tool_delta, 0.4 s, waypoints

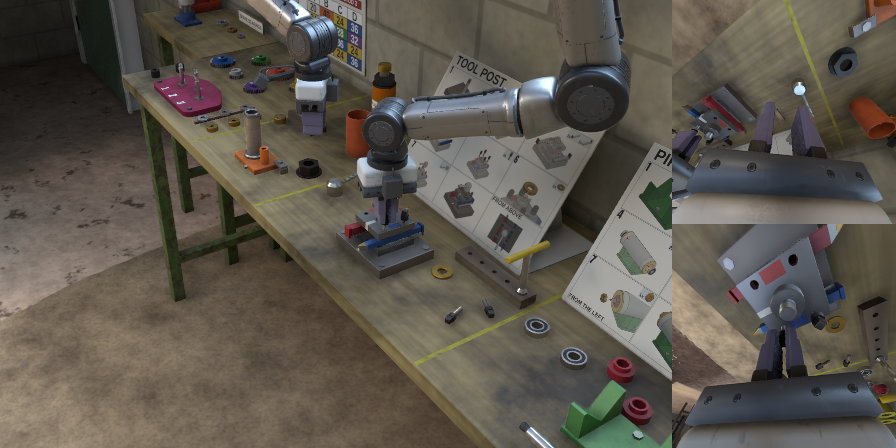R 83 710 1119, 0 100 0, 98 0 21, 9. L -47 639 1332, 0 100 -1, 14 1 99, 24. Base. Camera 818, 0 55 84, 100 1 0

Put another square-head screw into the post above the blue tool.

R500500505500500569491 L500500500 B500500500
